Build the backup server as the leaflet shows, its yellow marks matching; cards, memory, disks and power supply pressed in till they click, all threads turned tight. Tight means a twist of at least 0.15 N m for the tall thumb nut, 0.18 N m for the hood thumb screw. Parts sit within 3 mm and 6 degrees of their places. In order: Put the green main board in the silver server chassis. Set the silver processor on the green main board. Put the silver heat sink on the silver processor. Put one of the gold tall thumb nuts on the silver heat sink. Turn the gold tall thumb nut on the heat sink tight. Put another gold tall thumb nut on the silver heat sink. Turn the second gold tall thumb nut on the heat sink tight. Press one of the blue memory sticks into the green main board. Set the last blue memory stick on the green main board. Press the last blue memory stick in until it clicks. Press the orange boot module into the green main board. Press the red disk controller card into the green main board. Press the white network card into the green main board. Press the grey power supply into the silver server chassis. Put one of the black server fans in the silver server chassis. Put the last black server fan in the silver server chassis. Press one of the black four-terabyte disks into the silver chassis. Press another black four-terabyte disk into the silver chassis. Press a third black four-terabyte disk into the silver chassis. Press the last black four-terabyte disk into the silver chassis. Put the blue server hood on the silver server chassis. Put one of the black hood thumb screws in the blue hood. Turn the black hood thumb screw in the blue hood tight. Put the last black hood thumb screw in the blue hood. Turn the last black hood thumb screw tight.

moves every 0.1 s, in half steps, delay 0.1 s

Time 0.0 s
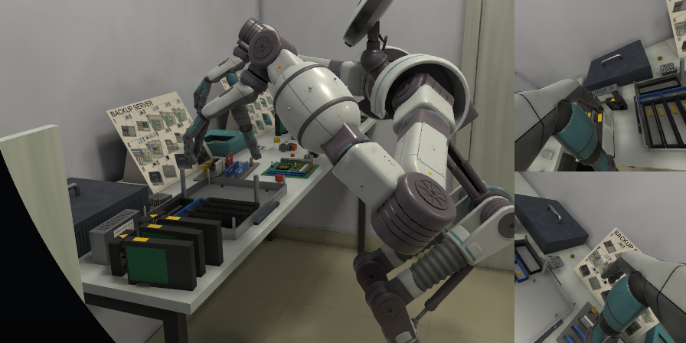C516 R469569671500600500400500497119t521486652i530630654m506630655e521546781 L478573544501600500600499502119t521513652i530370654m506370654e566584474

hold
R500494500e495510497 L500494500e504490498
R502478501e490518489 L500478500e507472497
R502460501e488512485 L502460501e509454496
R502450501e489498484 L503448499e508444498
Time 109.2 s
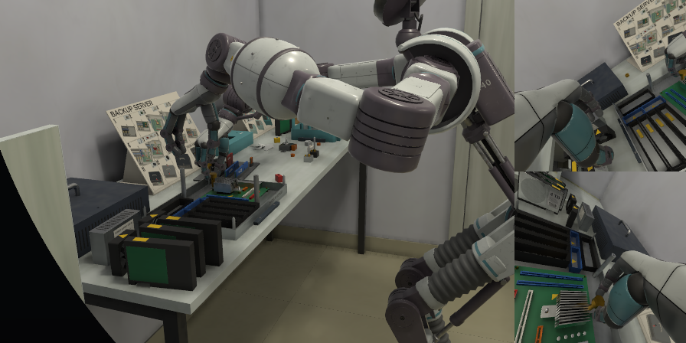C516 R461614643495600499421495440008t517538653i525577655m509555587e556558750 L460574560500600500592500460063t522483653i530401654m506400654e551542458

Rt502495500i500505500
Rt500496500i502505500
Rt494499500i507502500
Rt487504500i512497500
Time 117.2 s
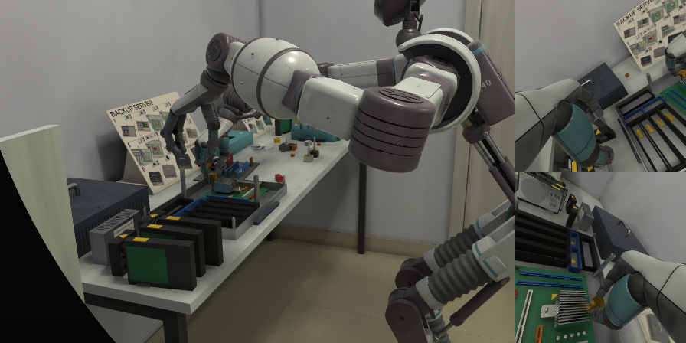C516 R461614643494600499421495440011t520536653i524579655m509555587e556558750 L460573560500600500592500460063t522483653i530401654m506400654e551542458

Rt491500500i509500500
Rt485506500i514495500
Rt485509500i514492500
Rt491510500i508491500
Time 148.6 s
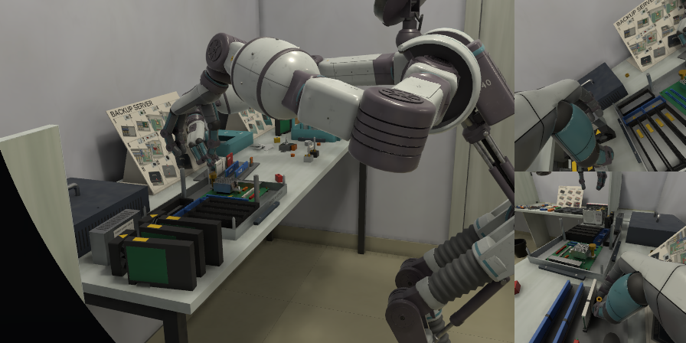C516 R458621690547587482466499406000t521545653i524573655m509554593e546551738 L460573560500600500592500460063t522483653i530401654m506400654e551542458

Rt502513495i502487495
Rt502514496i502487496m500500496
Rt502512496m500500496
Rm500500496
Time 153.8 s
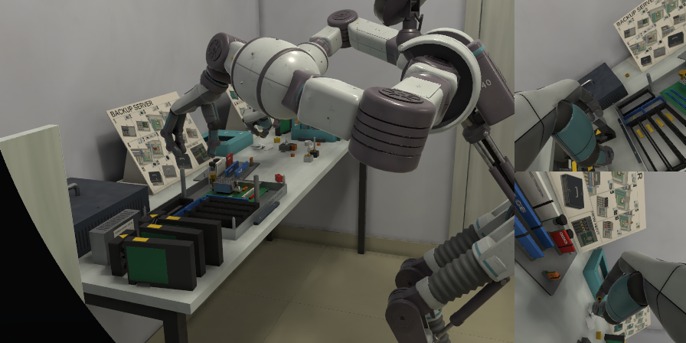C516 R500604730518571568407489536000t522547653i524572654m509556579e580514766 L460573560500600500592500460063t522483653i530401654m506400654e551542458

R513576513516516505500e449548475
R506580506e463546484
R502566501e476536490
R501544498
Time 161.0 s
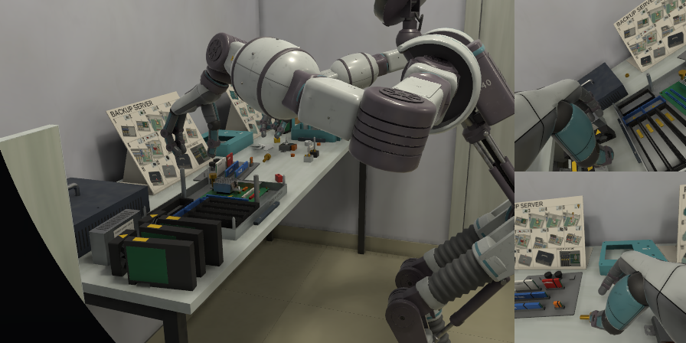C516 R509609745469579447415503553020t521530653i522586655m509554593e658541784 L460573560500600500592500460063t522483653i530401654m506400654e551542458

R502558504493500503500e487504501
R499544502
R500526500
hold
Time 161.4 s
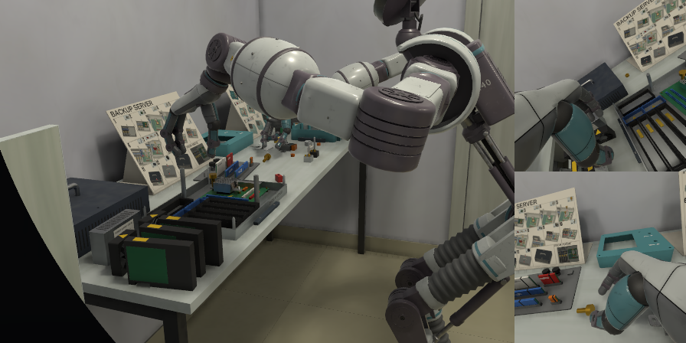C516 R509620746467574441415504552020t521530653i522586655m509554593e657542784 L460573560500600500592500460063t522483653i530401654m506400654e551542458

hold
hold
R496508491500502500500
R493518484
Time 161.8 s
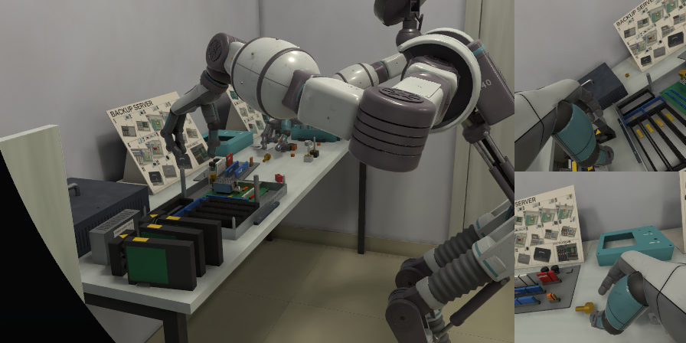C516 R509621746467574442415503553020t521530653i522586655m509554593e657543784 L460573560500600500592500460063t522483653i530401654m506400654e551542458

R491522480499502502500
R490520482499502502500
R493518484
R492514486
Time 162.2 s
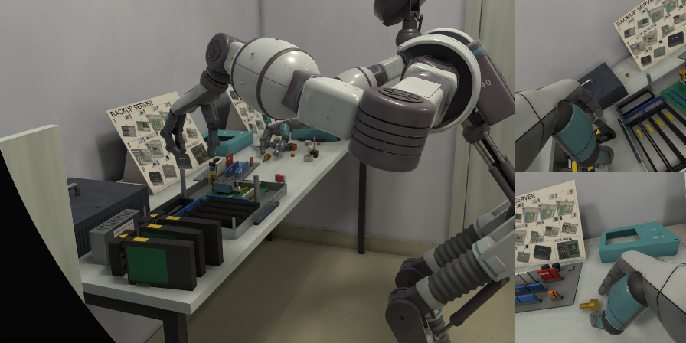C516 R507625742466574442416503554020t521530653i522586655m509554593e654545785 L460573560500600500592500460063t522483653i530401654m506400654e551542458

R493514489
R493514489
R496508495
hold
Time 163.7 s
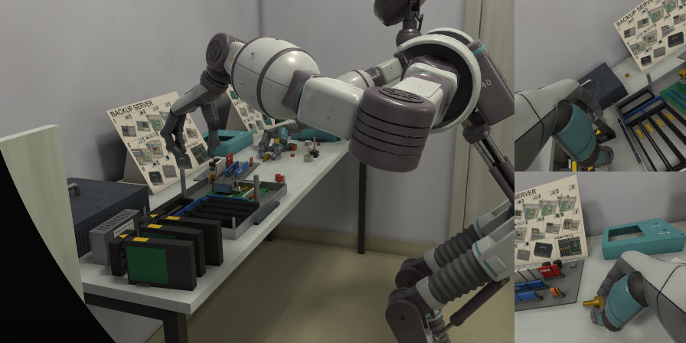C516 R506628739465573442416503554012t522535653i524580655m509554593e651547785 L460573560500600500592500460063t522483653i530401654m506400654e551542458

Rt499500500i500498500
Rt500505499i501495498m500500498
Rt500510498i501491497m500499496
Rt500511497i501489497
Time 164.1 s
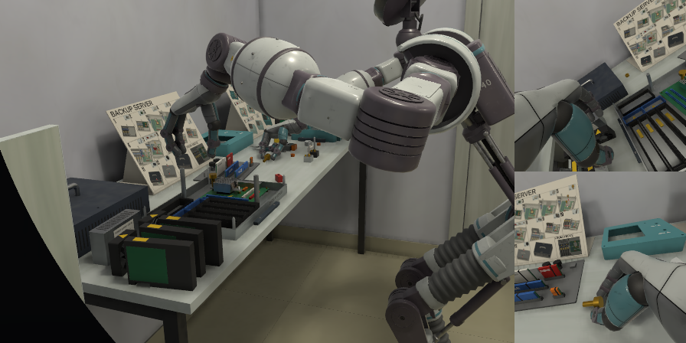C516 R506628739465573442416503554010t522535653i524578655m509554593e651547785 L460573560500600500592500460063t522483653i530401654m506400654e551542458

Rt500512497m500500496
Ri502489497m500500496
Rt500508498i501493498m500500496
Rt500506499m500500496
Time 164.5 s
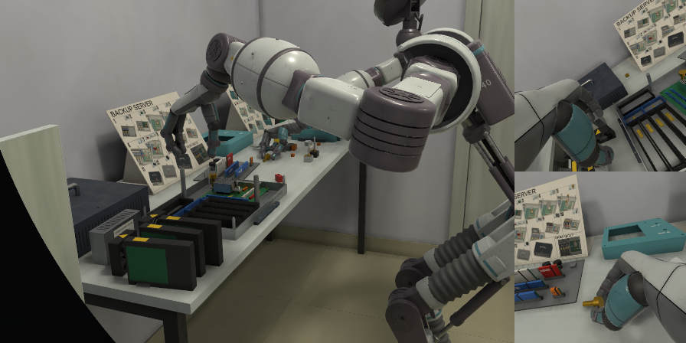C516 R506628739465573442416503554009t522537653i524577655m509554587e651547785 L460573560500600500592500460063t522483653i530401654m506400654e551542458

Rt500505499i501495499m500500496
R500498500m500500496
R500482500m500501497
R500462500m500501499
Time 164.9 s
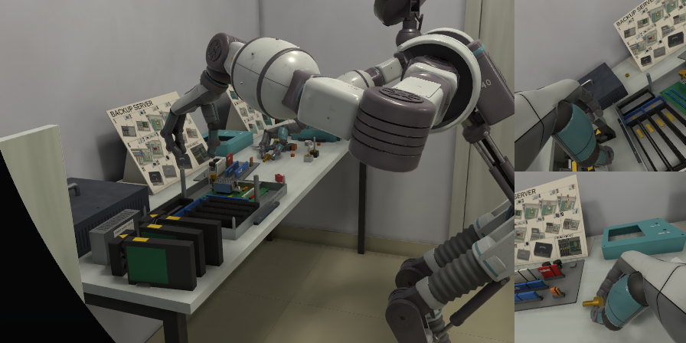C516 R506628739465574442416503554009t522536653i524577655m509554582e651547785 L460573560500600500592500460063t522483653i530401654m506400654e551542458

R500436500
R501416498
R498402492503498499500e517472499
R496398481507496500500t500507498i500493498m500500499e510472499
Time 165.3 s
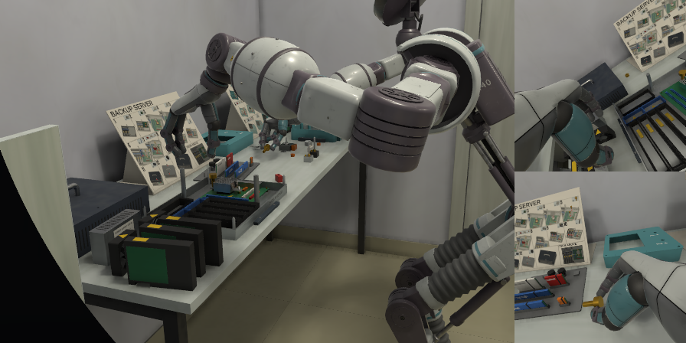C516 R506616739465573442416503554010t522536653i524577655m509555581e654544784 L460573560500600500592500460063t522483653i530401654m506400654e551542458

R487410457515488502500t501508498i501492498e492476502
R484432431524482503500t501509498i501491497m500501498e467478503
R479456416530478505500t501510498i502489497e446476504
R479474413533478504500t501511497
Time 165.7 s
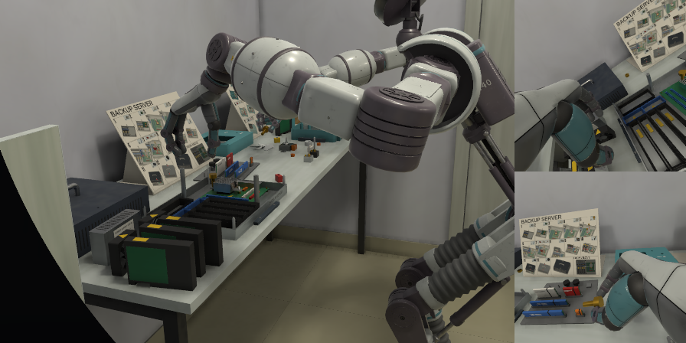C516 R504598731468579447412497548009t522537653i524577655m509555580e653538785 L460573560500600500592500460063t522483653i530401654m506400654e551542458

R480488415533478504500t501510498i501491498m500500499
R480492415530476505500t501506499i501494499
R481496413530476505500t501504499i501495499
R481496413530478505500m500500501e414478494
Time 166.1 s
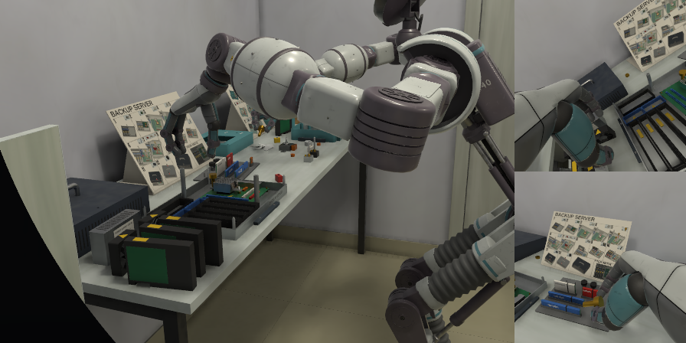C516 R500595714473589462406484530010t522537653i523577655m509556579e639535785 L460573560500600500592500460063t522483653i530401654m506400654e551542458

R481496413530478505500m500499502e412474490
R481496413531478503500t500506499e406470484
R482496411533476504500t500505499m500500502e401474478
R481496413532476506500m500500501e403472474
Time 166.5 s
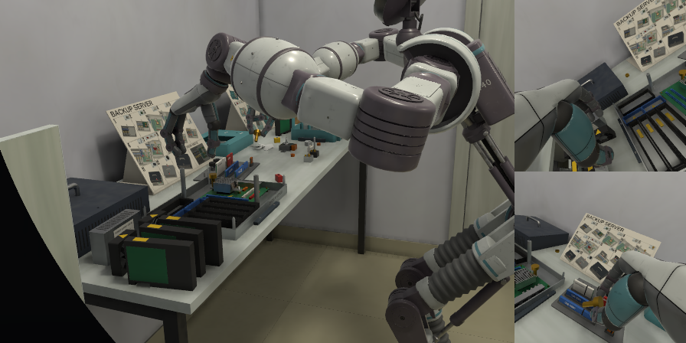C516 R496594697475595479403477510010t522536653i524577655m509555580e620530783 L460573560500600500592500460063t522483653i530401654m506400654e551542458

R483496414530478505500i500495498e401472469
R484498412531478503500e397468461
R484498412533478504500e393468452
R481498413532478506500e396464447
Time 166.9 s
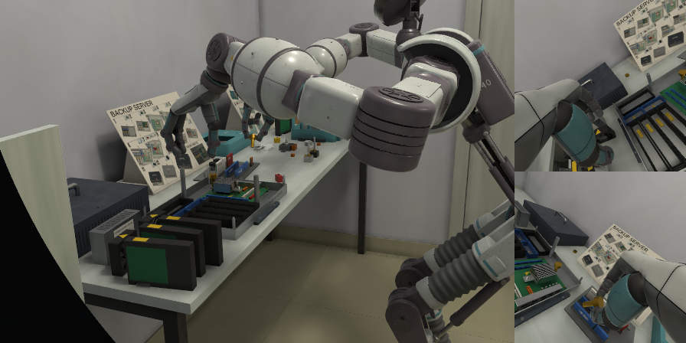C516 R493594680474597497404474489010t522536653i524577655m509555581e599524777 L460573560500600500592500460063t522483653i530401654m506400654e551542458

R483498414530478505500e399462439
R483498414531476503500e402460434
R484498412533476504500e404460428
R484498412532478506500e406458417
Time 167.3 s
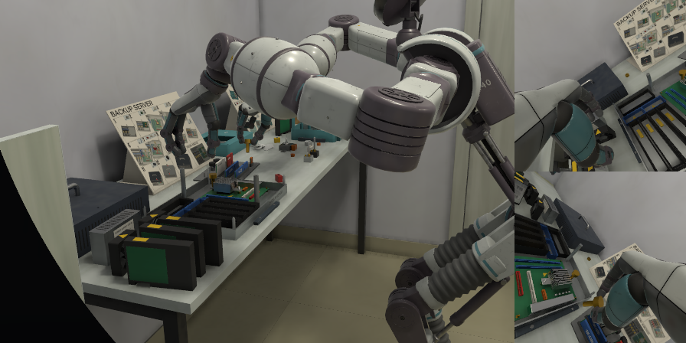C516 R489594663471595514409476467010t522536653i523577655m509555581e578516765 L460573560500600500592500460063t522483653i530401654m506400654e551542458

R484500412530478505500e412460414
R485506415530478505500e418460409
R485516415530478505500e420468402
R486528420530478505500t501506499
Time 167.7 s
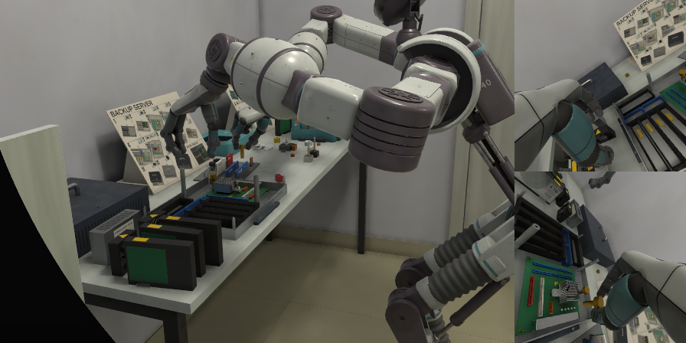C516 R485594645464588530416483448010t522536653i523577655m509555581e559508747 L460574560500600500592500460063t522483653i530401654m506400654e551542458

R490548444520486503500
R495566473509492501500t501507499i501494499e462536467
R500562496t501508498i501493498m500500499e478538486
R502544501t501506499i501494499
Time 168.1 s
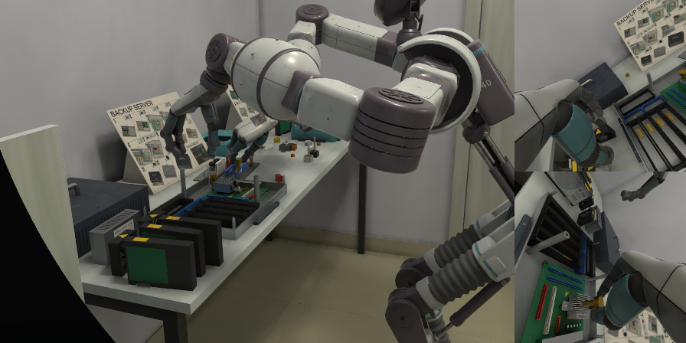C516 R482603633459582539423491437010t522536653i523577655m509555581e546509733 L460574559500600500592500460063t522483653i530401654m506400654e551542458

R502522501t500507498i501492498m500501498
Rt500504499i500495499m500500499
Rt500505499i501494499m500500501
Ri501495499
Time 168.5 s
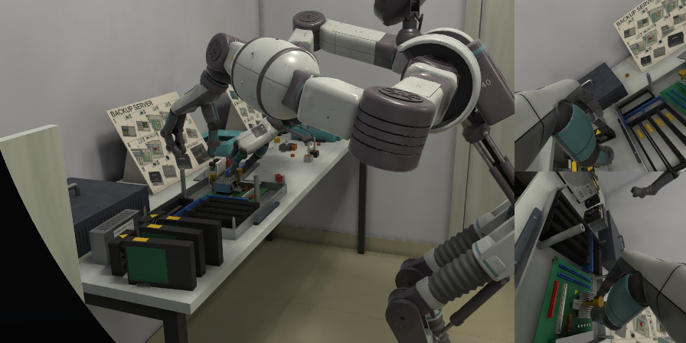C516 R483609634458582538423490437010t522537653i523577655m509556580e545514732 L460573560500600500592500460063t522483653i530401654m506400654e551542458

R500500500
R500504500
R498510499499500497500m500500501
R498512499500500496500
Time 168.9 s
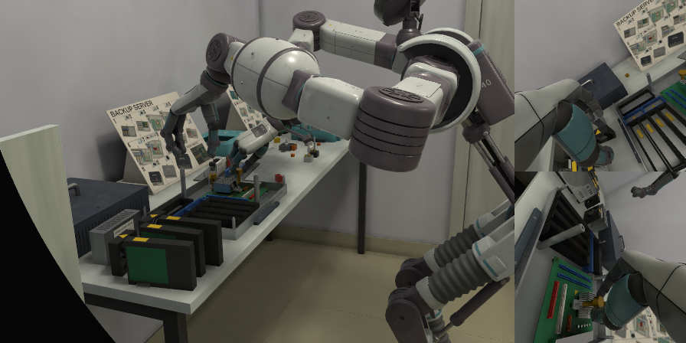C516 R483609634458582538423490437010t522536653i524577655m509555581e545514732 L460573560500600500592500460063t522483653i530401654m506400654e551542458

R498512499
R500510500499500497500
R500510500
R500510500
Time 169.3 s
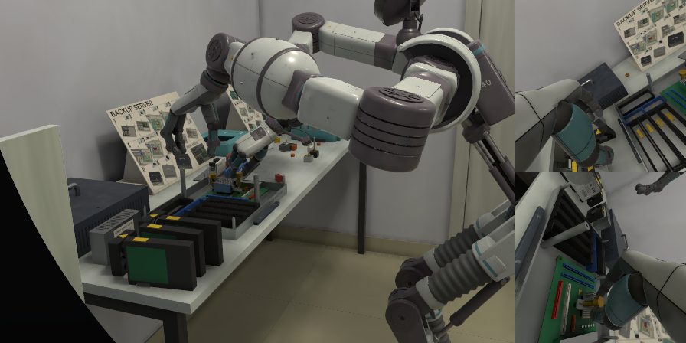C516 R482612633460583538423492437010t522536653i524577655m509555582e544515732 L460574560500600500592500460063t522483653i530401654m506400654e551542458

R500512500
R500510500
hold
hold
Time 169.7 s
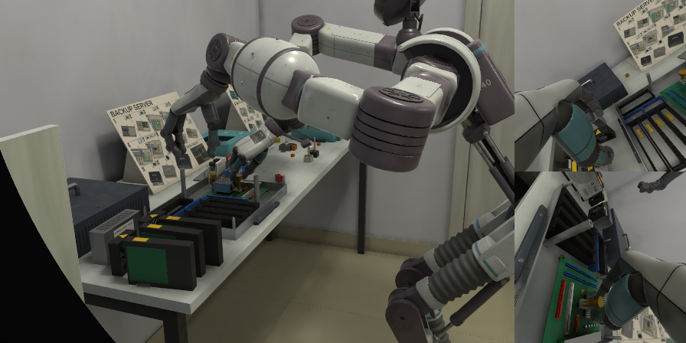C516 R482614634461584538423492437010t522536653i524577655m509555582e543517732 L460573560500600500592500460063t522483653i530401654m506400654e551542458

hold
Rt500504499i500496499
Rt500501500i500499500
Rt500499500i500501500
hold
R500502500t500499500i500501500
Rt500499500i500501500
Rt501497500i500503500
Rt500494500i499507500m500500503
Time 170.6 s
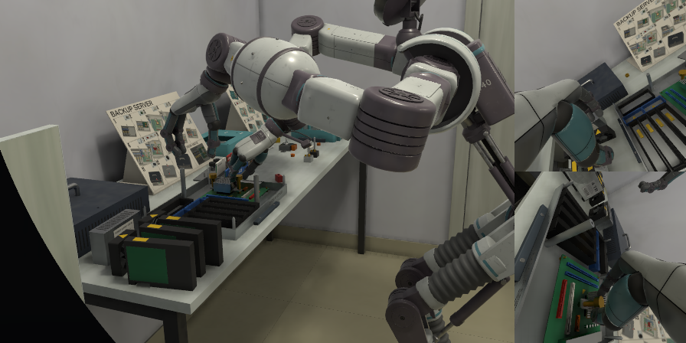C516 R482614634461584538423492437012t522535653i523579655m509555582e543518732 L460573560500600500592500460063t522483653i530401654m506400654e551542458

Rt500495500m500498505
Rt499498500m499500507
Rm500500503
Rm500500503
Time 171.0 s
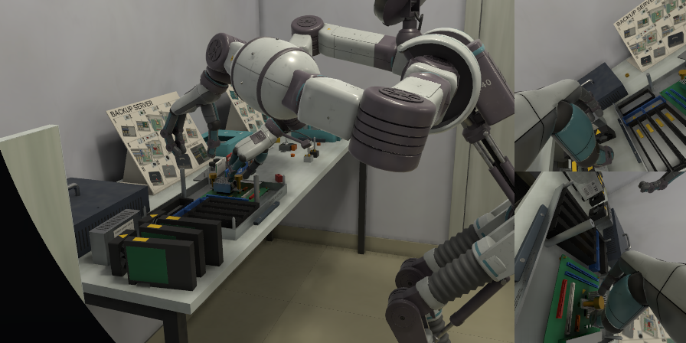C516 R482614634461584538423492437020t522530653i523586655m509554587e543518732 L460573560500600500592500460063t522483653i530401654m506400654e551542458

Rm500500503
hold
Rm500500503
hold
Rm500500502
R500498500497500498500
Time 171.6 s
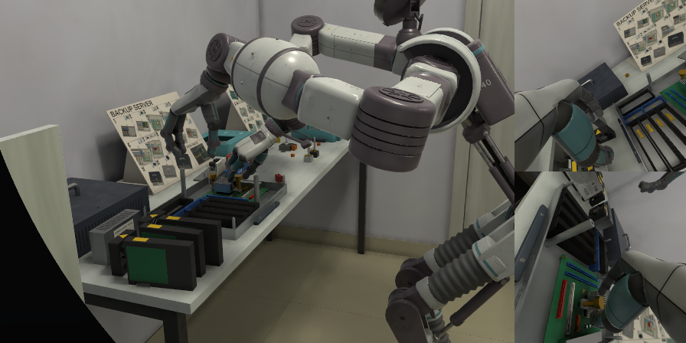C516 R482614634461584538423492437020t521530653i523586655m509554592e543518732 L460573560500600500592500460063t522483653i530401654m506400654e551542458

R499498502493500493500e510494514
R498498503487500487500
R497496505482500484500
R494494506478500482500
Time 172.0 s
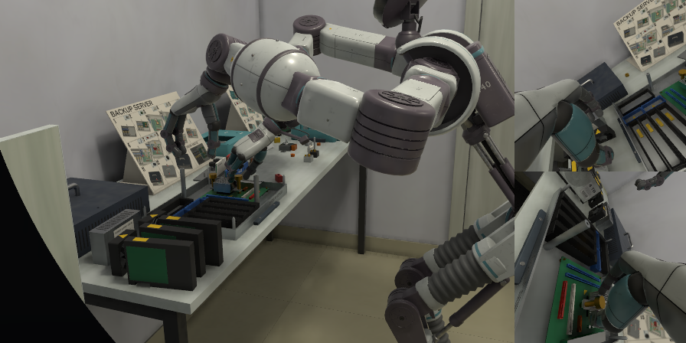C516 R482614633466588532422493437020t521530653i523586655m509554593e545517734 L460574560500600500592500460063t522483653i530401654m506400654e551543458

R496498507477500481500e525500532
R496498507477500481500
R494498506477500481500
R497502505477500481500
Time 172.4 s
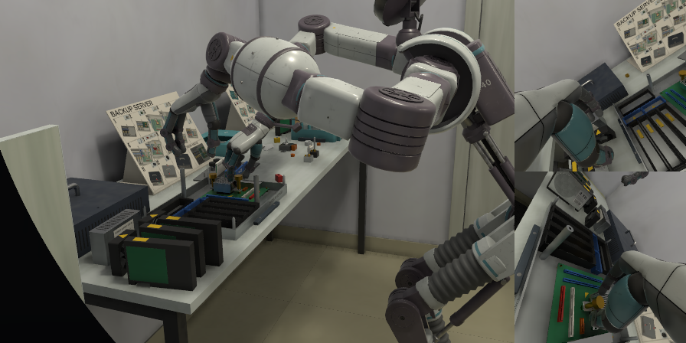C516 R482614634479596518421494439020t521530653i523586655m509554593e550517741 L460573560500600500592500460063t522483653i530401654m506400654e551542458

R495498504477500481500
R496498507478500482500
R497498505481500486500
R498500503488500490500e507498507
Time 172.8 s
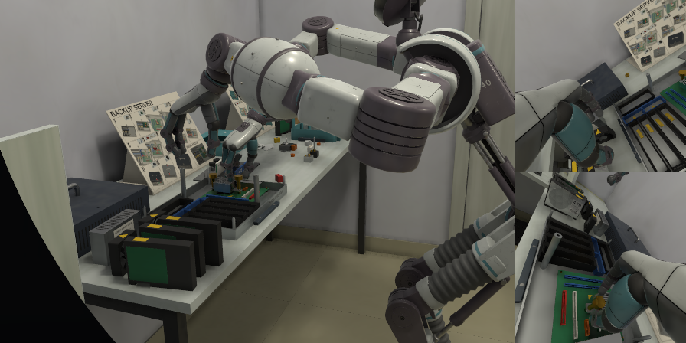C516 R482614635492600503420495440020t521530653i523586655m509554593e554518746 L460573560500600500592500460063t522483653i530401654m506400654e551542458

R498502503491500492500
hold
hold
hold
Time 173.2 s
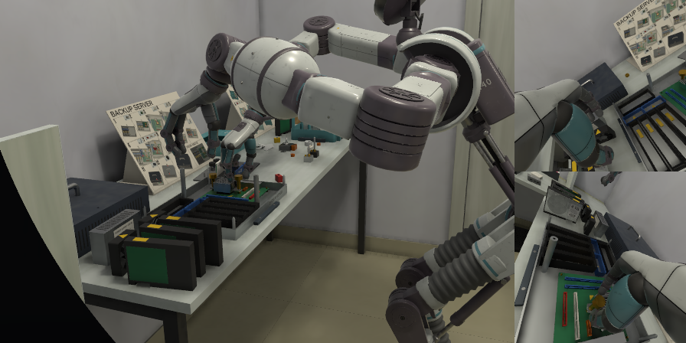C516 R482614635496600497420495440020t521530653i523586655m509554593e556518747 L460574560500600500592500460063t522483653i530401654m506400654e551541458

Rt500503500i500495500
Rt500506500i501492500
Ri501492500
Rt500505500i501492500
Rt500505500i500497500
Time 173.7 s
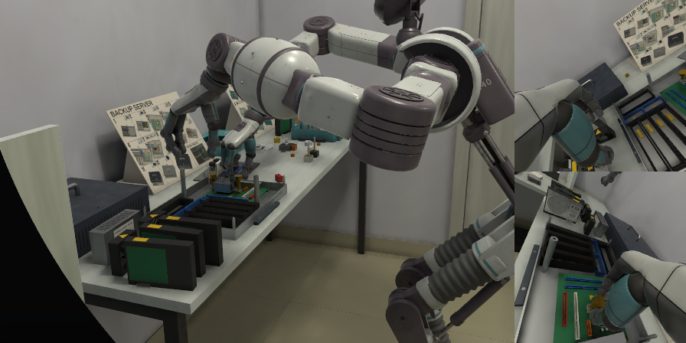C516 R482614635496600497420495440012t521535653i523580656m509554593e556518747 L460573560500600500592500460063t522483653i530401654m506400654e551541458

R500500500t500505500i500498499
Rt500503499i501493498
R500500500t501506498i502489497m500500497
Ri502488497m500499496
Rt501507498
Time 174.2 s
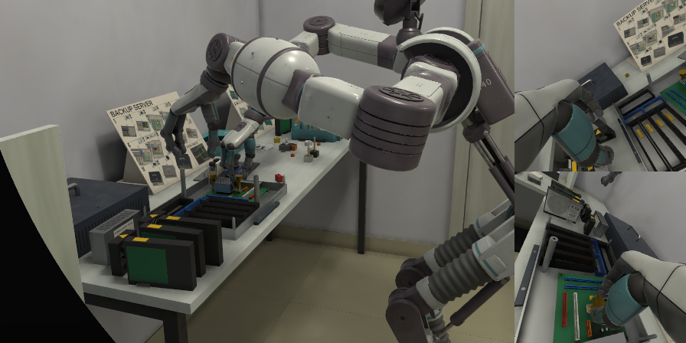C516 R482614635496600497420495440009t521537653i524577655m509554591e556518747 L460573560500600500592500460063t522483653i530401654m506400654e551541458

Ri501490498m500500496
Rm500500496
Rm500500496
Rm500500496
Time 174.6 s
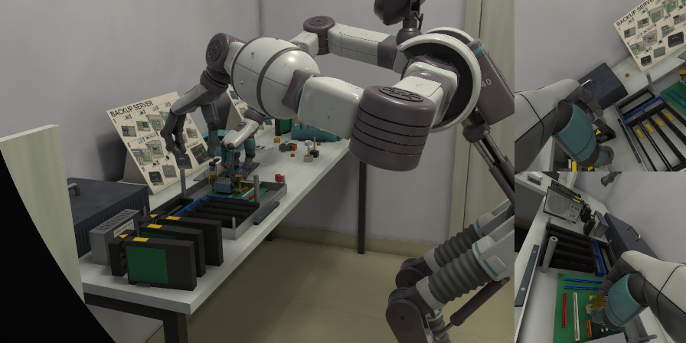C516 R482614635496600497420495440009t521536653i523577656m509554586e556518747 L460573560500600500592500460063t522483653i530401654m506400654e551541458

hold
Rm500500496
hold
Rm500500497
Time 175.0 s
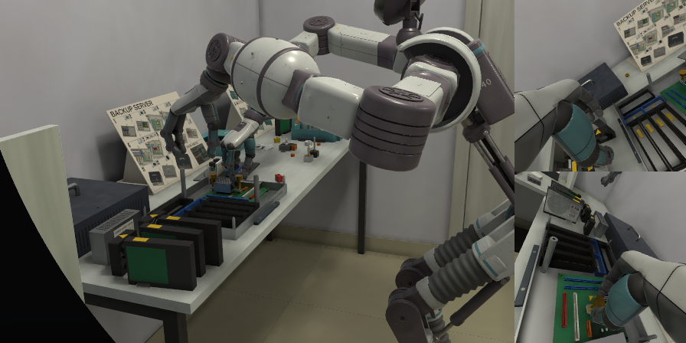C516 R482614635496600497420495440009t521536653i523577656m509554582e556518747 L460574560500600500592500460063t522483653i530401654m506400654e551541458

hold
Rm500501498
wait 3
Rt501503499i501497499m500500502
Rt500496500i500504500m500500503
Rt498496500i502504500m500500504
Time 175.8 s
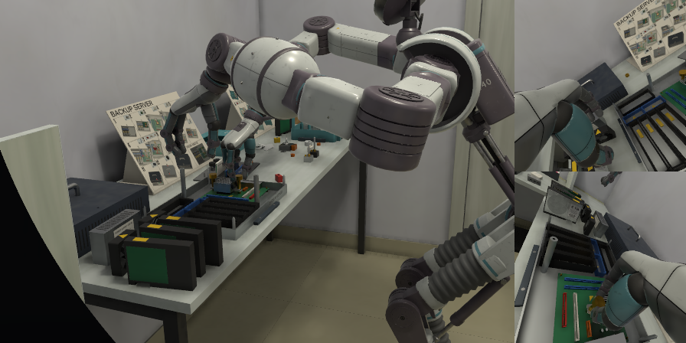C516 R482614635496600497420495440010t522536653i524577656m509555580e556518747 L460574560500600500592500460063t522483653i530401654m506400654e551541458

Rt492498500i507502500m500500503
Rt486503500i513497500m500500503
Rt484508500i515493500
Rt489509500i510491500m500500502
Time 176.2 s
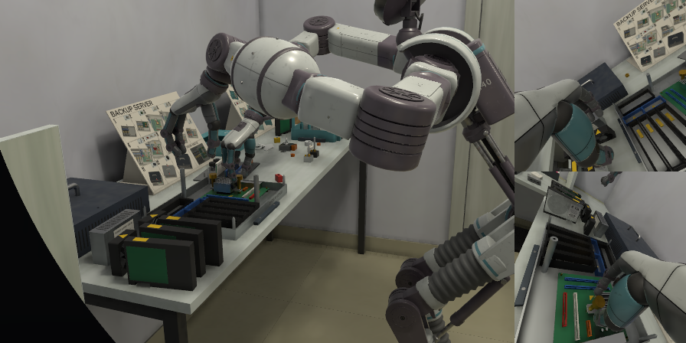C516 R482614635496600497420495440012t511535653i534579656m509555584e556518747 L460573560500600500592500460063t522483653i530401654m506400654e551541458

Rt497509500i503492499
Rt505509500i497491499m500500502
Rt508509499i495491498
Rt507504500i495494499
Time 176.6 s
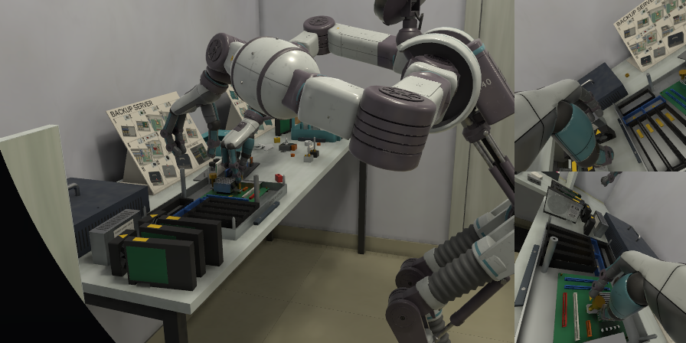C516 R482614635496600497420495440000t506545654i539569656m509555586e556518747 L460573560500600500592500460063t522483653i530401654m506400654e551541458

Rt507503500
Rt508502500i495496498
Rt509503499i494496497m500500501
Rt510503498i493496497
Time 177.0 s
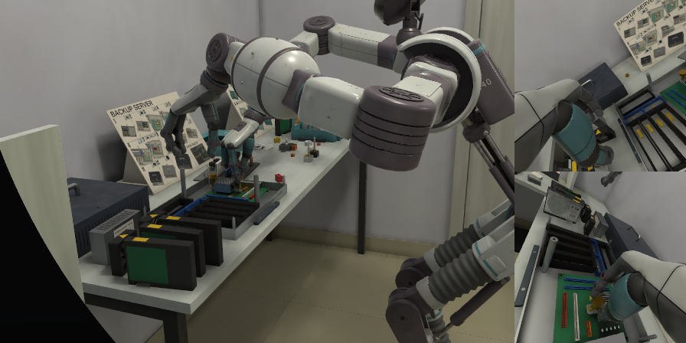C516 R482614635496600497420495440000t508542654i536571656m509555587e556518747 L460573560500600500592500460063t522483653i530401654m506400654e551541458

Rt511504498i493495497
Rt511505498i493494498
Rt511506499i494493498
Rt509507498
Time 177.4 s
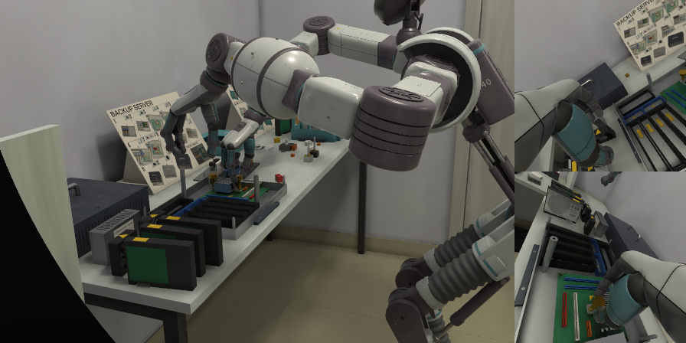C516 R482614635496600497420495440008t516538653i527576656m509555588e556518747 L460574560500600500592500460063t522483653i530401654m506400654e551541458

Rt504498500i498501500
Rt502495500i500503500
Rt500495500i500504500
Rt496497500i505502500
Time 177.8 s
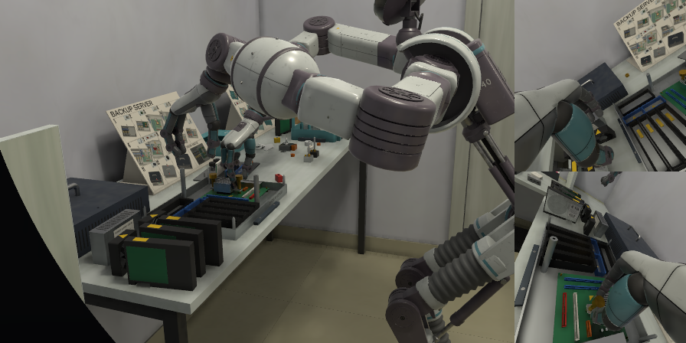C516 R482614635496600497420495440013t521534654i524579656m509555588e556518747 L460573560500600500592500460063t522483653i530401654m506400654e551541458

Rt489502500i511498500
Rt484507500i515494500
Rt486509500i513492500
Rt494509499i506492499
